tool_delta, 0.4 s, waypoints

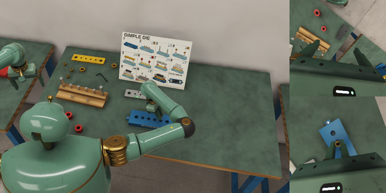R 88 1271 844, 30 94 -17, -45 -1 -89, 17. L -542 1016 846, 0 100 0, -99 0 -16, 110. Base. Camera 1352, 0 79 61, 100 0 0

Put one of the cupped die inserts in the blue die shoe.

R497497517501500499484 L500500500
